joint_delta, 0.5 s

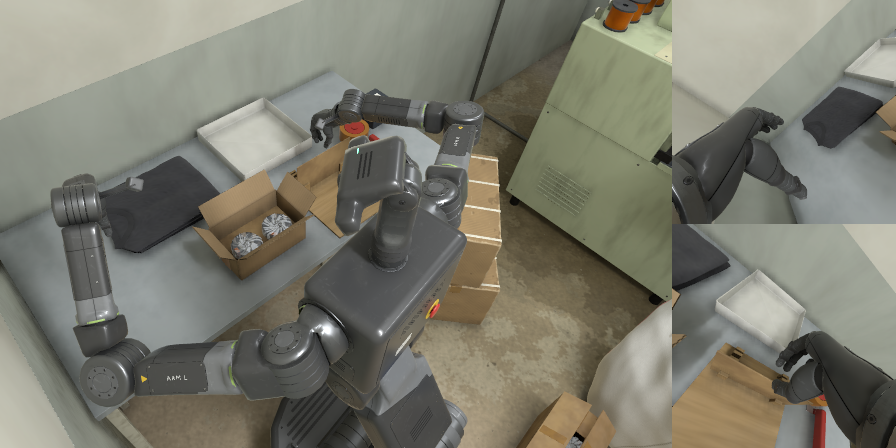R joints 74 73 -83 94 62 -51 40, 514 -450 986, 0 0 -100, 99 -17 0, 19, tips 15 30 125, 24 64 125, 6 64 126, -10 40 66, -21 39 59. L joints 67 38 -29 95 57 -87 13, 573 230 1208, 18 -9 -98, -92 34 -20, 96, tips 15 12 123, 21 -106 124, 4 -106 125, -13 -107 122, -28 -104 102. Torso joints 375. Base. Camera -232 467 2049, 37 -51 -78, -77 -63 5

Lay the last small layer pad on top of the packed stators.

R474500494475505541479499t500501500i501500501m500500500r500500500l500500500 B500500500
